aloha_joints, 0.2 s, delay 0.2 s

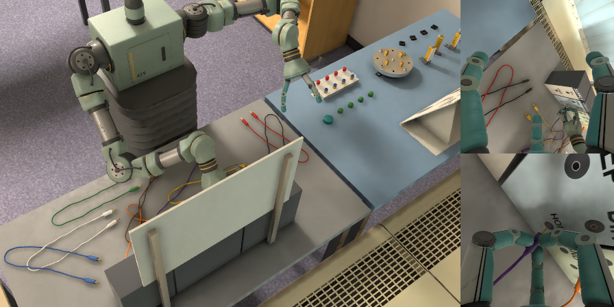R joints 49 9 -54 97 44 -114 153, 627 -26 911, 71 -2 -70, 33 -87 36, 10, tips 0 -14 132, 10 5 132, -12 7 133. L joints 83 82 -70 127 87 -76 -114, 509 381 1099, 73 -9 -67, 67 -6 74, 142, tips 0 82 147, 71 -41 147, -71 -41 147. Torso joints 380. Base. Camera 1300 -538 2317, -49 37 -79, 57 82 3
[1.446, 1.428, -1.220, 2.221, 1.518, -1.321, -1.997, 1.00, 0.000, 0.082, 0.147, 0.071, -0.041, 0.147, -0.071, -0.041, 0.147, 0.848, 0.152, -0.946, 1.697, 0.772, -1.984, 2.670, 0.07, 0.000, -0.014, 0.132, 0.010, 0.005, 0.132, -0.012, 0.007, 0.133, 0.380, 0.000, 0.000, 0.000]

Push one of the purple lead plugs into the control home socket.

[1.446, 1.428, -1.220, 2.221, 1.518, -1.321, -1.997, 1.00, 0.000, 0.082, 0.147, 0.071, -0.041, 0.147, -0.071, -0.041, 0.147, 0.861, 0.150, -0.946, 1.669, 0.767, -1.955, 2.652, 0.00, 0.000, -0.007, 0.127, 0.009, 0.005, 0.132, -0.005, -0.002, 0.126, 0.380, 0.000, 0.000, 0.000]
